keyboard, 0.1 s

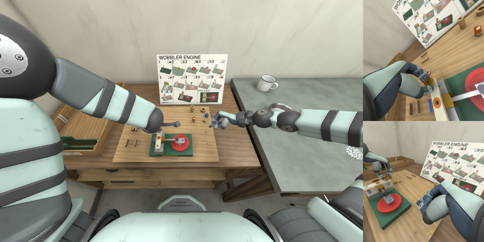R 136 456 315, -67 69 -26, -35 0 94, 0, tips 18 37 68, 14 41 105, 5 37 62, -9 34 56. L -110 482 321, 3 100 0, 33 -1 -95, 17, tips 13 -24 104, 20 -55 106, 5 -53 105, -8 -34 54. Base. Head 0 53. Camera 596, 0 80 60, 100 0 0

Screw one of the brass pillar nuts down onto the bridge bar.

L> f1 e10 x15
